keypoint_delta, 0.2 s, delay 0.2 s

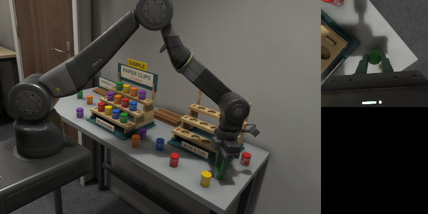R 248 496 703, 0 100 0, 18 0 -98, 32. Base. Camera 1358, 3 38 92, 100 -9 0

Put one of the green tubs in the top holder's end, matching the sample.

R497471508499501495499501504 B500500500
